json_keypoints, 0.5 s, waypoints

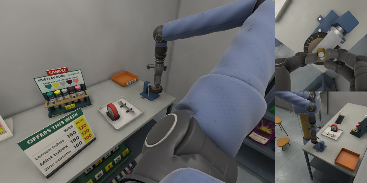R 315 -822 125, 0 0 -100, 32 -95 0, 14, tips 0 -19 159, 15 18 160, -15 18 160. Base. Head -62 34. Camera 92 -88 579, 39 -73 -56, -88 -47 0
{"arm": {"points": [315.4, -821.5, 244.8, 309.8, -805.8, 124.8, 320.9, -838.3, 124.9], "thumb": [0.0, -19.0, 158.5], "index": [15.2, 18.2, 160.4], "middle": [-15.2, 17.7, 160.1]}, "base": [0.0, 0.0, 0.000], "head": [-1.084, 0.591]}

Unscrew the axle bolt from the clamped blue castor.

{"arm": {"points": [315.9, -821.4, 246.0, 311.3, -808.9, 125.9, 320.3, -835.1, 126.0], "thumb": [0.0, -17.1, 158.6], "index": [15.2, 17.9, 160.0], "middle": [-15.2, 8.5, 160.2]}, "head": [-1.083, 0.591]}
